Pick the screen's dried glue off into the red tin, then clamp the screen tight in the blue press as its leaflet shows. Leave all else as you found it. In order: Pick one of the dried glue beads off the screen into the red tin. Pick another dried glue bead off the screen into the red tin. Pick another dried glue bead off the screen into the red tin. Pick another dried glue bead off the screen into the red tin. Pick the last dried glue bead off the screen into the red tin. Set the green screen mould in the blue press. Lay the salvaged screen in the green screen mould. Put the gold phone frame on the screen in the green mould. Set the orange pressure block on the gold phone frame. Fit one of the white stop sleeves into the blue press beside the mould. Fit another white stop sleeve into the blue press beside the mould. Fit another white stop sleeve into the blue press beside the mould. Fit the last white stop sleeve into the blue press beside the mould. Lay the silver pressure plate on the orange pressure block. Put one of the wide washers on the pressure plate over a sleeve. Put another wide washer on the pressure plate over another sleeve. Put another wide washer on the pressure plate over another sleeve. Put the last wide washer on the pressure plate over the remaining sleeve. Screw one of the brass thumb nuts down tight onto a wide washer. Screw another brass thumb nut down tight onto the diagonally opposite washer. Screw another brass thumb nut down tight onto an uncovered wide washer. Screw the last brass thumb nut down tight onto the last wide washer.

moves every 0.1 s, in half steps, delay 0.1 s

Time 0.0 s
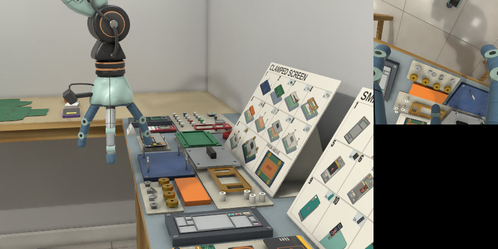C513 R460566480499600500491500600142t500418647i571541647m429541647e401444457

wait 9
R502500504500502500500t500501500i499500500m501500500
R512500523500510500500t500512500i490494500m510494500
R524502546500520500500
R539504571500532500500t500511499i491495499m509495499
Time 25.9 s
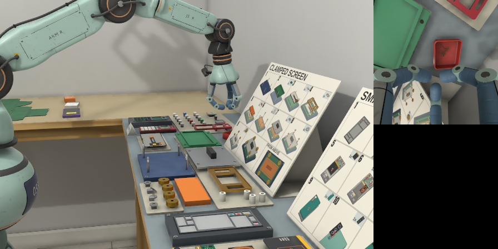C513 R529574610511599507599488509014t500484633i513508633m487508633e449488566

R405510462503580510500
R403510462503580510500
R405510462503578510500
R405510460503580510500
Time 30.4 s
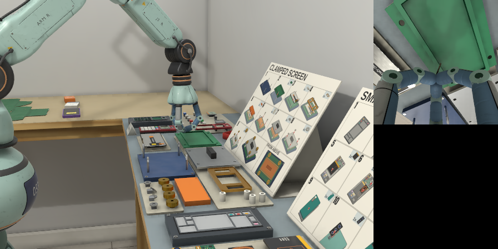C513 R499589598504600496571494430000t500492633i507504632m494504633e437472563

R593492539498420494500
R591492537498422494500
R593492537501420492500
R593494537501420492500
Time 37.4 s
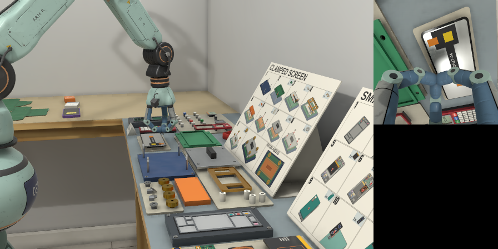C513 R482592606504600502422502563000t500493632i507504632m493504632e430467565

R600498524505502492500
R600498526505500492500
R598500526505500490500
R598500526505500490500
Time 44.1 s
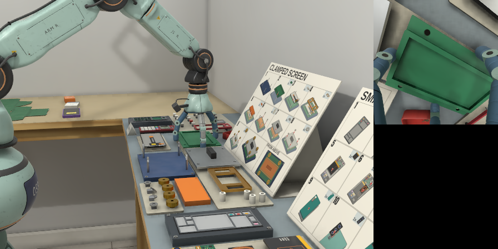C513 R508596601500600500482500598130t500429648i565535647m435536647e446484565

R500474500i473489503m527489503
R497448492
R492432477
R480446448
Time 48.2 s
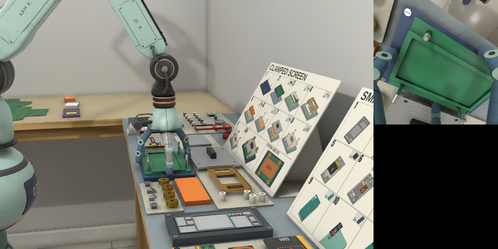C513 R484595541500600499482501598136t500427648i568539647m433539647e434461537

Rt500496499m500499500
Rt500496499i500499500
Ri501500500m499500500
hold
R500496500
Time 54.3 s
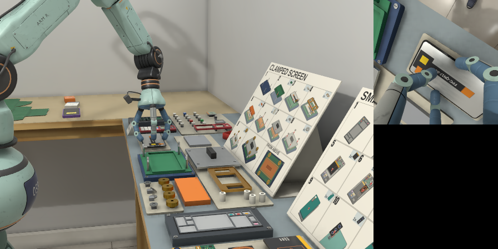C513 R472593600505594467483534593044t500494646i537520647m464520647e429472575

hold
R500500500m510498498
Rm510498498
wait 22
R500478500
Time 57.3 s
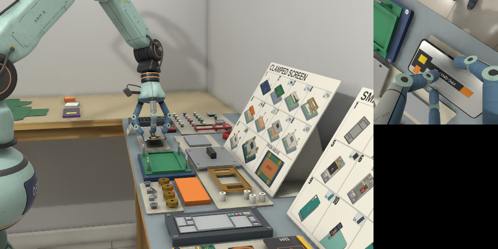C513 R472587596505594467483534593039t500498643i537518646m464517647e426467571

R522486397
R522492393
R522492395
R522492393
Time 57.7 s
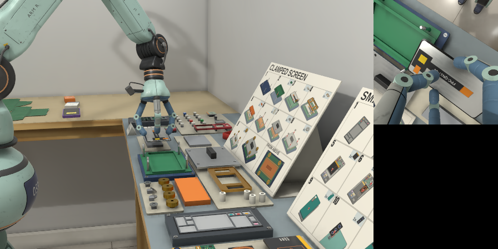C513 R477583575505594467483533593039t500498643i537518646m464517647e426461559

R520492395
R520494393
R520498401
R516522425
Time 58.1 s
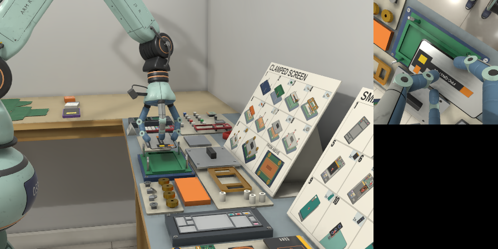C513 R481582552505594468483533593039t500498643i537518646m464517647e426457548

R509544457
R505542482
R502524496
R500510500
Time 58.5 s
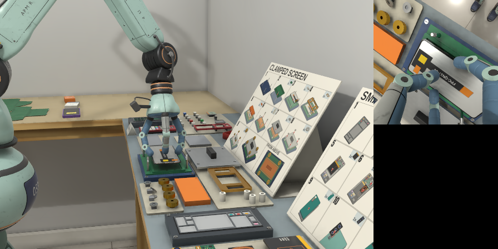C513 R484588541505594467483533593039t500498643i537518646m464517647e430460545

hold
hold
hold
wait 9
R500500502498500498500
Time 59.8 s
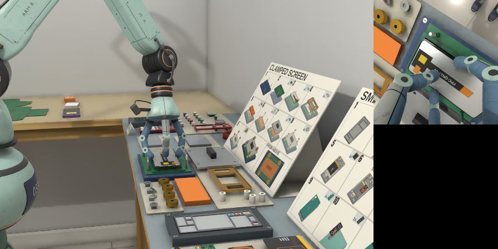C513 R484589541505594467483533593039t500498643i537518646m464517647e431460545

R500500502494500496500
R500500502492498495500
R500500502494498496500
R500502502496500498500
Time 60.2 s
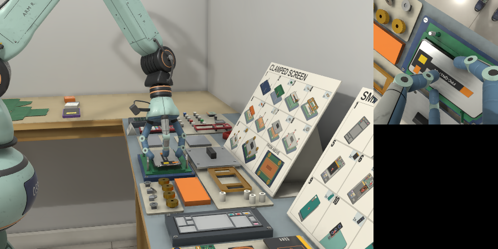C513 R484589541508593464483537591039t500498643i537518646m464517647e431460546

R500504500
R500504500
hold
R498502502
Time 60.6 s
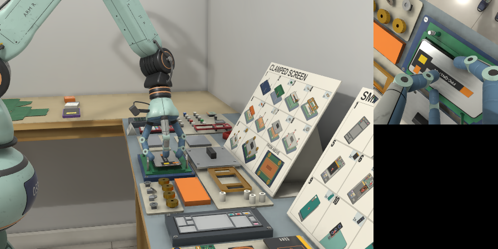C513 R484590541509592462484539591039t500498643i537518646m464517647e432461547

R496502502
R498502502500500502500
R500500502498500504500
R500502502
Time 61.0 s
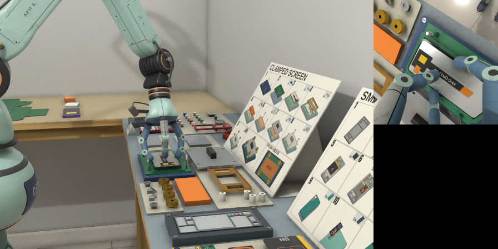C513 R483590542508592462483539591039t500498643i537518646m464517647e432461547

R500502502498500502500
R500502500498500502500
R500502500498500502500t500499500
R502500500498500500500t500488503i494500499m506500499
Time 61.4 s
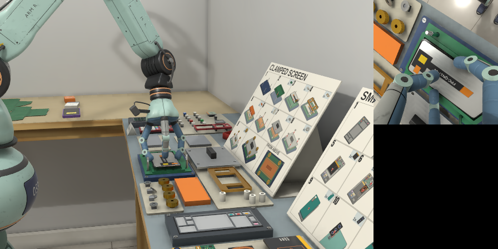C513 R483591542506592461483540590039t500498643i537518646m464517647e433462548

Rt500471505i502504500m498505500
R500500500t500456503i507507500m492508500
Ri508508500m491508500
Rt500478499i508507500m490508500
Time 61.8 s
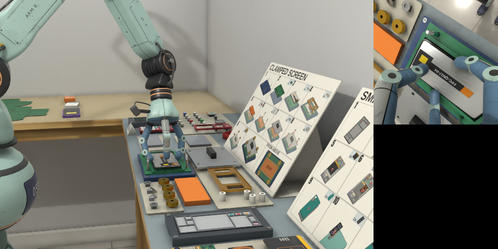C513 R484591542507591460483541590060t500471648i538520646m463519646e433462548

Ri508507500m490508500
Ri508506500m491508500
Ri507506500m493507500
Rm494507500
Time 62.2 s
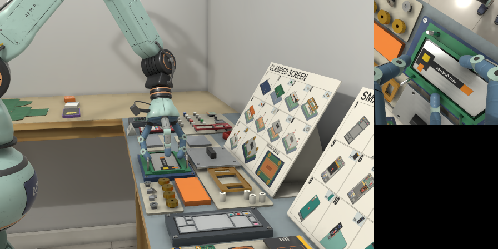C513 R484590542507591460483541590084t500449647i543524646m457524646e433462548

Rm501499500
Rm504497501
Ri505506501m504496501
hold
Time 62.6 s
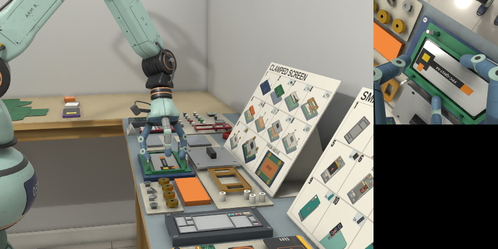C513 R484590542506591460482541590088t500449647i544524646m453528646e433462548

hold
R509490491
R522480482t500499500i506507501m499500500
R547480464502500500500i502502500
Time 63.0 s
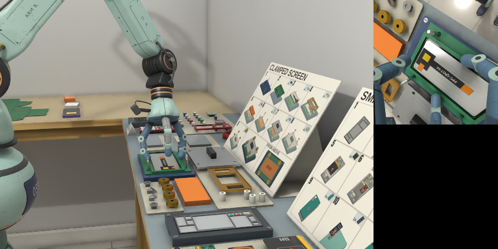C513 R484590541506591460482541590088t500449647i547528647m456526647e433462548

R568484449504500500500i498498500
R577488442506500500500i497496500
R579490440i497497500
R577490440504500498500
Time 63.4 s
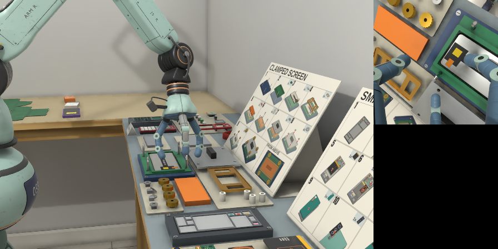C513 R497586532506593463482538591090t500448647i547528647m455526647e436464542

R577488442504500498500
R579488442504500500500i499499500
R572492448504500500500
R560494457
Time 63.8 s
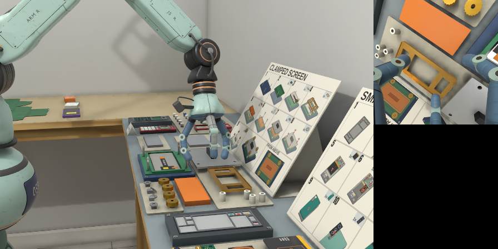C513 R514584519505594466482534592089t500448647i546527647m455526647e444470536

R539494469502500498500
R519496485
R506498496
hold
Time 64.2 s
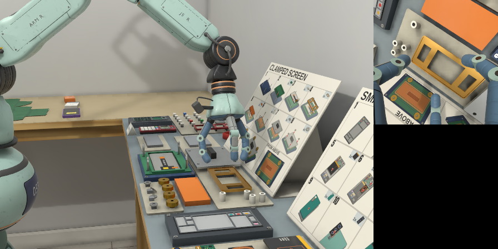C513 R524583512505595468483532593088t500448647i545526647m455526647e448475532

hold
R503524486498500500500
R508544475
R508548481
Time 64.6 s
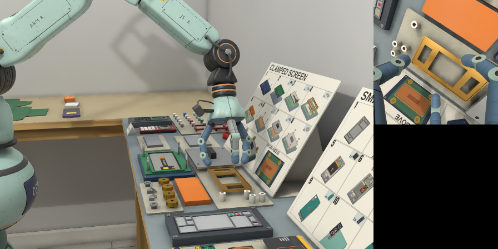C513 R524586511505594467483533593088t500448647i545526647m455526647e449476532

R503538492
R500522500
hold
R500500500
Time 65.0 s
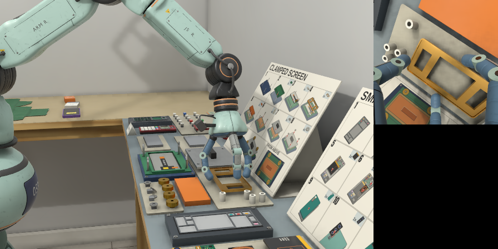C513 R525593509505594467483533593088t500448647i545526647m455526647e452480531

Rt500504500i496498500m504498500
hold
Rt500505500i496498500
Rt500505500i496497500m504498500
Rt500505500i496497500m504498500
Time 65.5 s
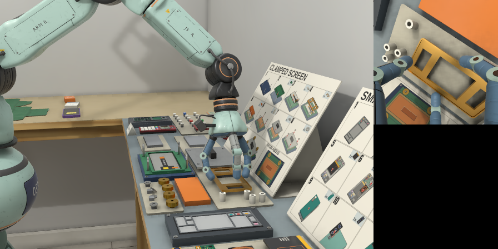C513 R525593509505594467483533593080t500453647i542524647m458524647e452480531

Rt500505500i496498500m500500499
Rt500505500i501501500
Rt500506500
Rt500506499
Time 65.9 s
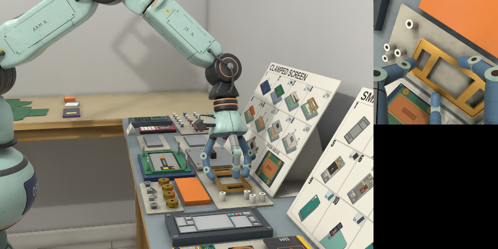C513 R525593509505594467483533593074t500459647i541523647m458524646e452480531

Rt500506499
Rt500506500
hold
Rt500505500
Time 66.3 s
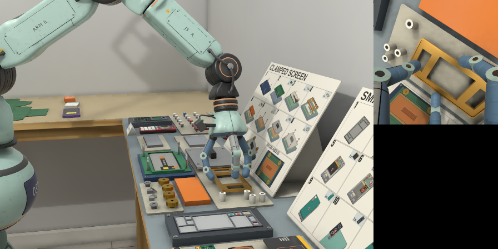C513 R525593509505594467483533593070t500466647i542524647m458524646e452480531

Rt500505500
Rt500506500
Rt500505500
Rt500505500
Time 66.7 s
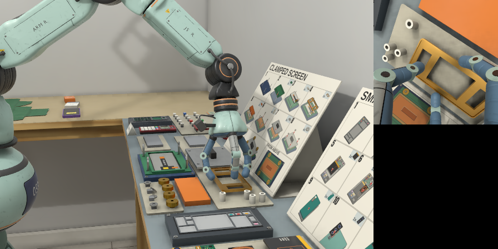C513 R525593509505594467483533593066t500473647i542524647m458524646e452480531

Rt500505500
Rt500505500
Rt500505500
Rt500505500
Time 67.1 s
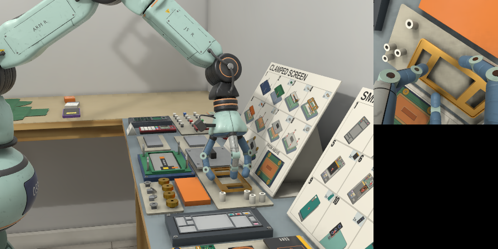C513 R525593509505594467483533593062t500479647i542524647m458524646e452480531

Rt500505500
Rt500505500
Rt500505500
Rt500505500
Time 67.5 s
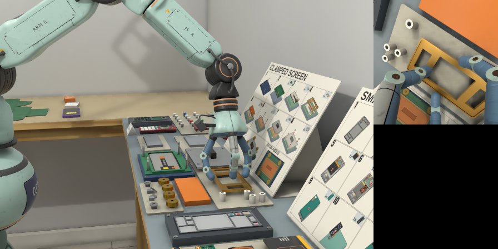C513 R525593509505594467483533593058t500485647i542524647m458524646e452480531

Rt500505500
Rt500505500
Rt500505500
Rt500505500
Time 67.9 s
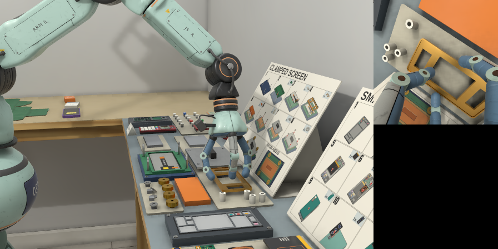C513 R525593509505594467483533593054t500491647i542524647m458524646e452480531

Rt500502498i496498499m504498500
Rt500505497i491495498m509495499
Rt500502500i495498500m504498500
Ri496498500m504498500
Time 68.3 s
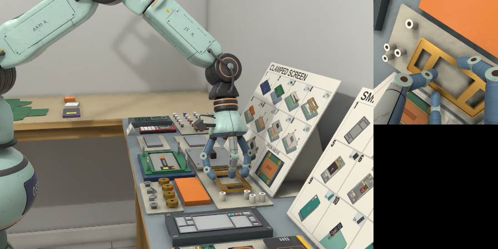C513 R525593509506594467483533593045t500496645i538521646m462521646e452480531

Rt500498500
Rt500501498i492497499m508497499
Rt500503497i491496499m510496499
hold
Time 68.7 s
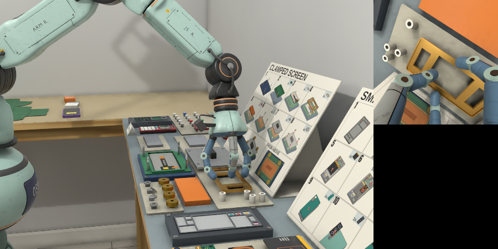C513 R525593509505594467483533593044t500496645i538520646m462520646e452480531

hold
hold
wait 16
R500478500
R494454504
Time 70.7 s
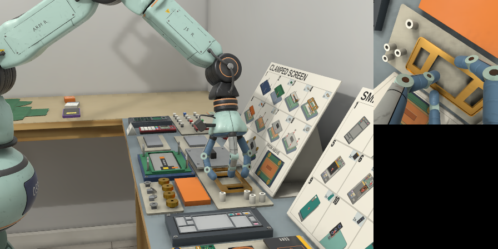C513 R525593509505594467483533593041t500499643i538518647m462519646e452480531

R470444524
R442450548
R427458562
R418466570
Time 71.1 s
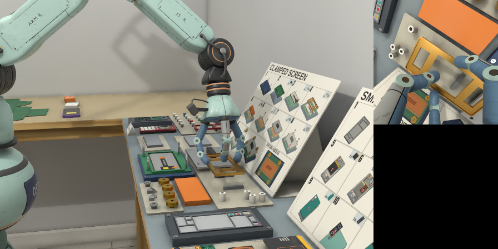C513 R519582514506594467483534593041t500499643i538518647m462519647e445471533

R416472570
R416472570
R416472570
R416478570
